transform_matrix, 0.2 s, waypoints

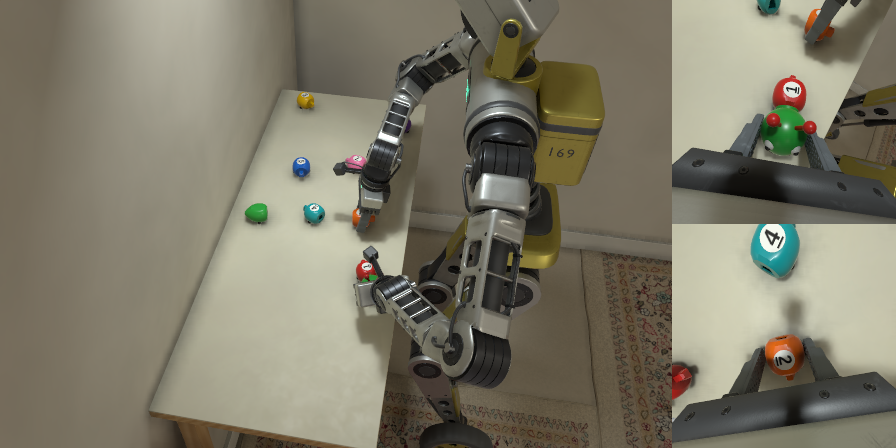R 310 -57 760, 20 4 -98, 17 -98 0, 54. L 252 155 764, 27 -61 -74, -92 -40 0, 55. Base. Camera 180 1029 1898, 12 -68 -73, -98 -18 0
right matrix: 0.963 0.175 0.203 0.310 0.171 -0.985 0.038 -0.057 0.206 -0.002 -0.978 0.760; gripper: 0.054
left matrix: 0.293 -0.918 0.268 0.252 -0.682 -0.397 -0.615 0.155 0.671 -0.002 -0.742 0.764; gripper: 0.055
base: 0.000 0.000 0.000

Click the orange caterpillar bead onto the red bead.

right matrix: 0.964 0.174 0.203 0.310 0.170 -0.985 0.038 -0.057 0.207 -0.002 -0.978 0.761; gripper: 0.034
left matrix: 0.294 -0.917 0.269 0.252 -0.682 -0.399 -0.613 0.155 0.669 -0.003 -0.743 0.764; gripper: 0.042
